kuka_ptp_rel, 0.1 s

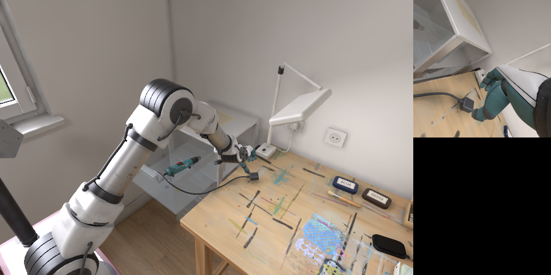R joints 5 43 0 100 -27 -18 -10, 1007 -143 203, 34 -27 -90, 86 47 19, 57, tips 15 11 124, 21 83 126, 4 82 125, -13 83 122. Camera 262 -532 902, 63 54 -56, 65 -76 0

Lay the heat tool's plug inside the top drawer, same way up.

PTP_REL {A1 0.34, A2 0.10, A3 0.35, A4 -0.13, A5 -0.52, A6 0.15, A7 0.24}
GRIP(56.9)
